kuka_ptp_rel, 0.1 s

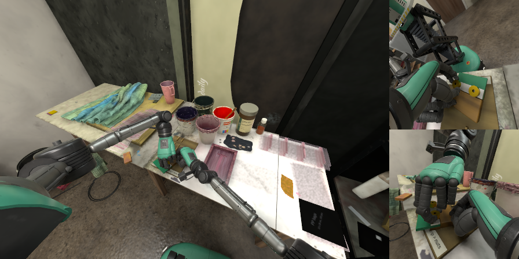R joints 34 -3 -60 61 65 -3 -11, 479 250 35, 11 72 -69, 77 37 51, 0, tips 21 44 81, 18 47 124, 6 44 75, -10 40 66, -22 38 60. L joints 56 43 -60 72 89 -106 -137, 434 272 48, 2 -4 -100, 94 33 1, 16, tips 14 -31 123, 24 -63 125, 6 -63 124, -10 -43 56, -22 -42 51. Torso joints 239. Base. Camera 138 23 595, 69 24 -69, 29 -96 -4

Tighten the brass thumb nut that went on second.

R: PTP_REL {A1 0.01, A2 0.09, A3 -0.04, A4 0.09, A5 0.05, A6 0.02, A7 0.03}
R: SET_index({index_x -0.6, index_y 2.0, index_z 1.1})
L: PTP_REL {A1 0.01, A2 -0.02, A3 0.00, A4 0.05, A5 -0.01, A6 -0.01, A7 0.09}
L: GRIP(1.5)
